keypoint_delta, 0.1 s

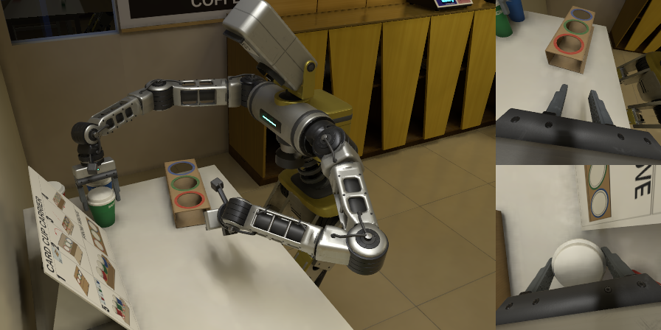R -423 775 1112, 10 98 -16, -85 0 -53, 83. L -73 758 1004, -26 63 73, 95 1 32, 40. Base. Camera 854, 0 50 86, 100 0 0

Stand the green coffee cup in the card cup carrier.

R502489502496500498504500504 B500500500
